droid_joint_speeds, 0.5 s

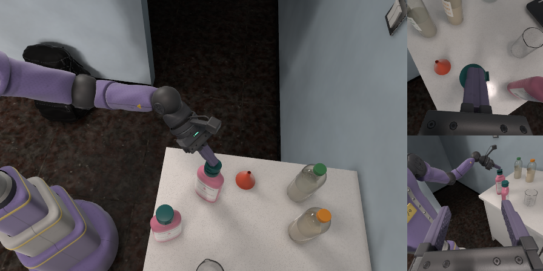R joints 53 43 -19 86 -43 89 -49, 349 -120 442, -15 99 -7, 98 15 -10, 68. L joints 9 44 32 83 -130 63 -23, 388 487 229, 77 16 -61, 17 -98 -5, 0. Torso joints 562. Camera 591 240 898, -35 35 -87, 63 78 7

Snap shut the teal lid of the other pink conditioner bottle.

[0.02, -0.01, -0.01, -0.03, -0.01, 0.01, -0.01, 0.00, 0.03, -0.03, -0.05, -0.17, 0.02, -0.14, -0.12, 1.00, 0.000]
